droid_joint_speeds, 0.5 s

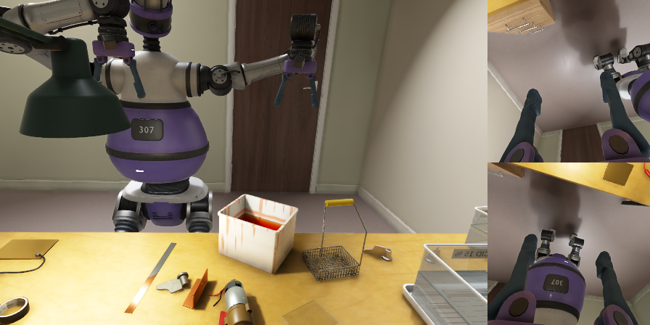R joints 110 8 -84 83 -71 101 -102, 445 16 321, 0 0 -100, 0 -100 0, 100. L joints 21 107 -4 109 111 -101 17, 339 503 301, 0 0 -100, 0 -100 0, 100. Torso joints 159. Camera 1204 307 386, -95 5 -31, 4 100 4

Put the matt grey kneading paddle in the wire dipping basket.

[-0.01, 0.00, 0.00, 0.00, 0.00, 0.00, 0.00, 0.00, 0.01, -0.01, -0.01, 0.00, -0.01, 0.00, 0.00, 0.00, -0.089]
